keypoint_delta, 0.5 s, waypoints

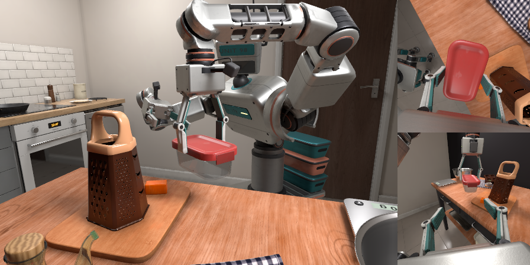R -95 173 865, 45 24 -86, -84 -22 -50, 110. L 5 166 600, 1 100 0, -83 0 -56, 97. Camera 315, -1 23 97, 100 2 0

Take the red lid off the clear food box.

R499548451471420443438472505 L415500555491499538505501463
